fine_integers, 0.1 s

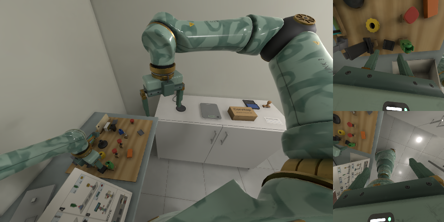R 383 -150 1272, 0 0 -100, 0 -100 0, 110. L 471 192 952, 0 0 -100, -76 -65 0, 51. Base. Camera 103 -35 1526, 68 -31 -67, -41 -91 0
38332,-14984,127190,-31409,-17,33,11000,47076,19180,95248,-28527,13085,55,5112,0,0,0

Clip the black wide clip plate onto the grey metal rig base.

38355,-14987,127180,-31409,-17,37,11000,47115,19206,92748,-28532,13080,48,5112,-7,-12,1
